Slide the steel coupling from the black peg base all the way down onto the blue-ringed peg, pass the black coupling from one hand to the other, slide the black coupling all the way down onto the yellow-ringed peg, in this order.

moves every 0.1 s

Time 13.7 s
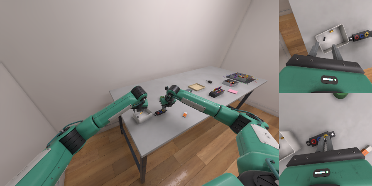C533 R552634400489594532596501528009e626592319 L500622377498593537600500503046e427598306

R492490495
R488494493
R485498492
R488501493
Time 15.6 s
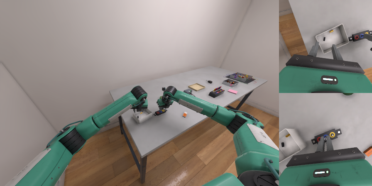C533 R546635397489594532596501528009e624593321 L500622377498593537600500503046e427598307

R499501499
R499501499
R499501499
R499501499
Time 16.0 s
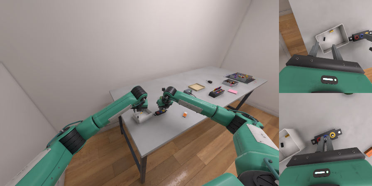C533 R546636397489594532596501528009e624593321 L500622377498593537600500503046e427598307

R499503499
R499505499
R499506499
R499504499
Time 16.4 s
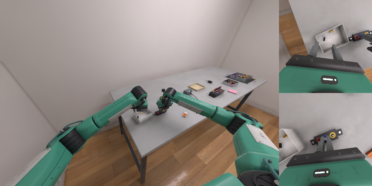C533 R546638397489594532596501528009e623594321 L500622377498593537600500503046e427598307

R499503499
R499503499
R499502499
R499501499
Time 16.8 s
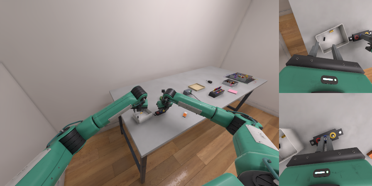C533 R546640397490594532596501528009e623595321 L500622377498593537600500503046e427598307

R499501499
hold
R499501499
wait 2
R499500499500500500510
R499499499500500500508
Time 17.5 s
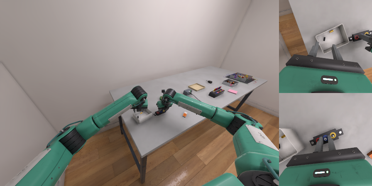C533 R546640397489594532596501528019e623595321 L500622377498593537600500503046e427598307

hold
L500498498500500500497
L500500498498500500500
R500497499 L500502500495500499492
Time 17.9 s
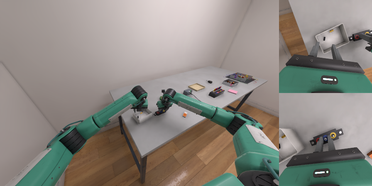C533 R546640397489594532596501528017e623595321 L500623377498594535600500503038e427598307

R500492499 L500504501491501499500
R499485499 L501506501487501499493e513489505
R500479499500499501500 L500508501484500500500e518485506
R501474499501497501507 L500508502482501500493e522481507
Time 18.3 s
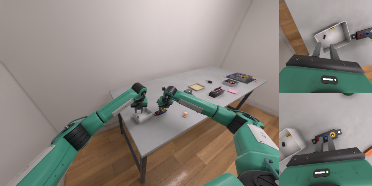C533 R546634397488594532596502529017e624593321 L501626378499599514600500502024e432594308

R503469498502493503500 L501509502481501499500e524475508
R504467497503489505512 L501508502482500499495e527474507
R505465498504488505500 L501506502484500499500e532477505
R505467497504487505503 L500505501486501499500e535481503
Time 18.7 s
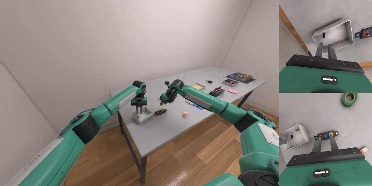C533 R548620396478591535590505544033e628588318 L501630379500599488600500501019e443584311

R504472497503489504500 L499506500490501500500e530485500
R503477498503491504500 L498509499494500500500
R501484498502494503500 L497513498497500500500
R500489498501496502500 L496516497499500500497
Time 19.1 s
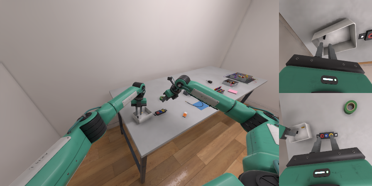C533 R549611396469589535584508554032e632584315 L500635380500598479600500501017e451581311

R499494499 L497517496500500500497
R500497499500499500503 L497518496
L497515496
L498510497
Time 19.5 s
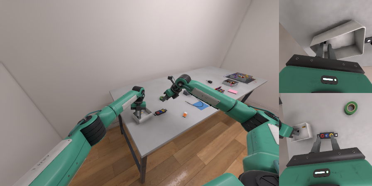C533 R549611396468588534583508556035e633584315 L500642379500598479600500501016e451585310

L498505497
hold
hold
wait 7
L498500498
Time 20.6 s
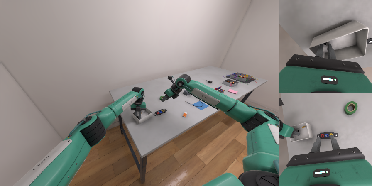C533 R549611396468588534583508556035e632584315 L499643379500598479600500501016e450586310

L498502497
L498503497
L498502497
L499501498
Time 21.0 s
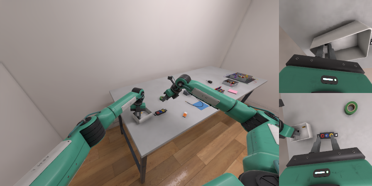C533 R549611396468588534583508556035e632584315 L499645378500598479600500501016e449587310

L499502498
L499499498
hold
hold
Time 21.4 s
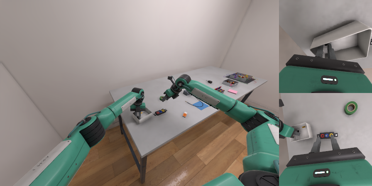C533 R549611396468588534583508556035e632584315 L499644378500598479600500501016e449587310

hold
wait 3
L500498498500500500485
hold
hold
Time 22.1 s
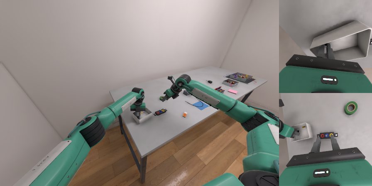C533 R549611396468588534583508556035e633584315 L499644378500598479600500501009e449587310

hold
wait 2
L500492499
L500484499
L501475500
